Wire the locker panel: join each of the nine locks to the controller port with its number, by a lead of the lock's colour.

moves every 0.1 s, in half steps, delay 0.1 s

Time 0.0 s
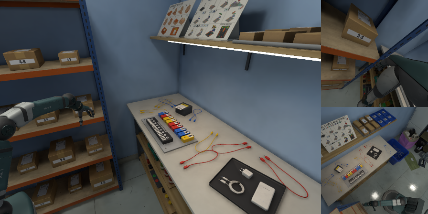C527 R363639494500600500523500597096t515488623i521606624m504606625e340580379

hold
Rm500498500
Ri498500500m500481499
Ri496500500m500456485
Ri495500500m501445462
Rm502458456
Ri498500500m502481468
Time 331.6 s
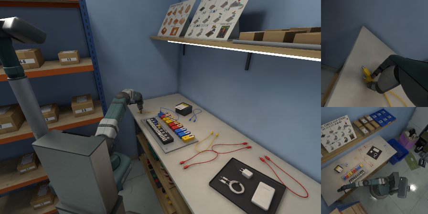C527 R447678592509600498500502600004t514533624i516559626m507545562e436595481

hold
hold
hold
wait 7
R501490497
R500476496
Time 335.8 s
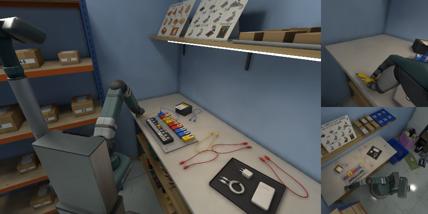C527 R442678572460582541572501570002t513534624i516556626m507545562e436572469

R501508494519516519500
R501508494519516519500
R501508494521514518500
R500510496522512517500
R501510497521512515500
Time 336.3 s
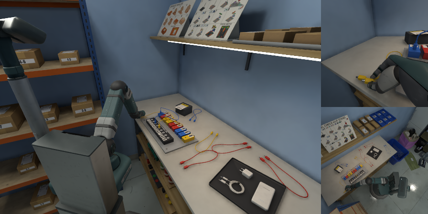C527 R442678571455565561581501559002t513534624i516556626m507545562e436574470

R501508497518510514500
R501506497515508512500
R501506497510504508500
hold
R500504500
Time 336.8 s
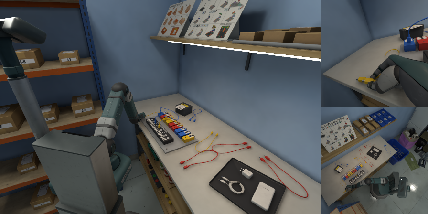C527 R442678571453552572584502554002t514534624i516556626m507545562e437577472

hold
hold
R501496502500500500500
R504488502
R507478503t503515496i503486495
R509468504500502500500t503510498i502490497
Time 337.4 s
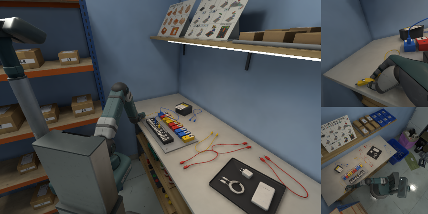C527 R443677571453552572584502553002t513534624i516556626m507545562e437577472

R509464504t502508498i501492497
R507466503m500500501
R507472503
R506482501
R504490502
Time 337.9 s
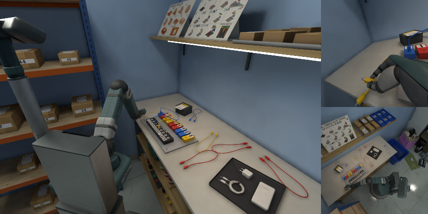C527 R444669572454552572585502553002t514533625i516557626m507545563e437572468

hold
R500500500
hold
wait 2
R503494501500500500500
R507484503499500498500
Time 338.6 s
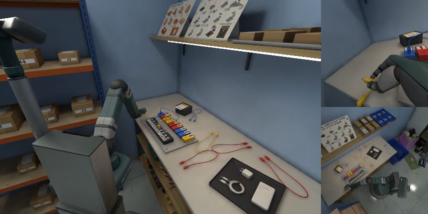C527 R445668572454552572585502552002t514533625i516557626m507545563e437571467

R513470506498500494500
R518456510499498491500
R526438515497498488500
R532424517495498484500
R536412520494496483500
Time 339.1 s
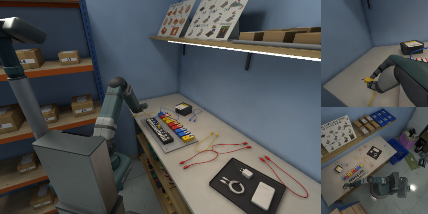C527 R449658575457556571585497553002t514533625i516557626m507545563e438566463

R539404520494496480500
R542402521496496479500
R542402521496496479500
R543404523498496478500t500509497
R543404523499494477500
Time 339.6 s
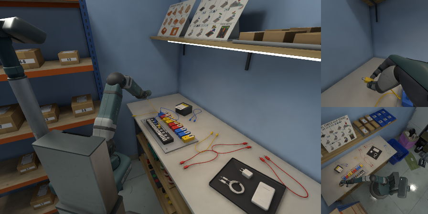C527 R460633580466566567581484557002t514533625i516557626m507545563e439558455

R542404521499494477500
R543402520500494474500
R544402522500494474500
R543406523500496474500
R543406523500496474500
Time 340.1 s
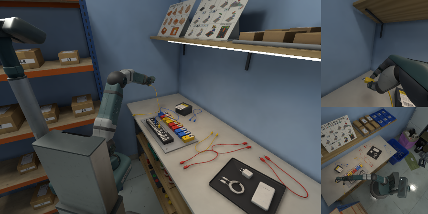C527 R473604587480574564571465562002t514533624i516557626m507545563e441556451

R542406521502496473500
R542404521502496473500
R542406521500496474500
R541412519498496475500
R535422518499496477500
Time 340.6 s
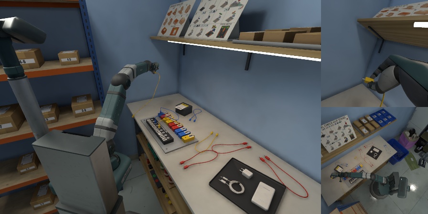C527 R484580592494577564558451565002t514533624i516557626m507545563e444560455

R528436515500498481500t501510497i502491497
R522450512500498486500t501512497i502489497
R517466508501500490500t501513496i502488496
R509480504501500494500t501515496i502486495
R504490502t501516495i502485494
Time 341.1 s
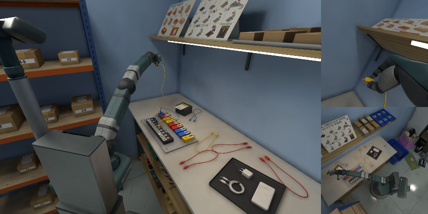C527 R491565596505578563548443567002t514534624i516557626m507545563e449570464

Rt501511497i502490496m500500499
Rt501509497i501492497
Rt501509498m499500500
hold
hold
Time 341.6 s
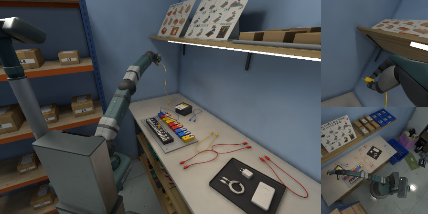C527 R492564596506578563548442567002t513534624i516557626m507545563e449572465

hold
hold
hold
hold
hold
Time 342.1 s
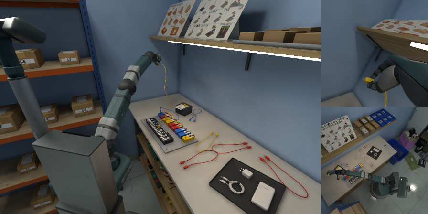C527 R492564596506577563548442566002t513534625i516557626m506545563e449572465

hold
hold
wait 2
R497496499502500499500
R494490499503500498500
R486480497508498497500
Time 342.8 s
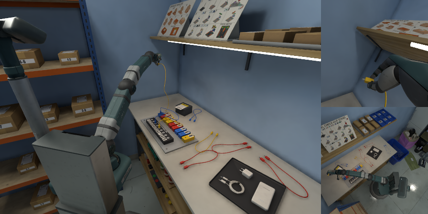C527 R491563596506577563547442566002t513534625i516557626m506545563e449571464

R480472498511498495500
R470462498516496495500
R461456498517494494500
R445454499517492494500
R428458503516490495500
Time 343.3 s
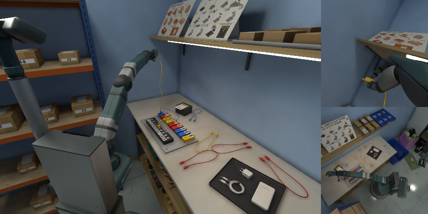C527 R483553596507568573542431559002t513534625i516557626m506545563e445564459

R412470503512488497500
R402486505506486498500
R403500507502486499500
R413514508498488501500t502510497
R430528506494490502500t502512496i502490497
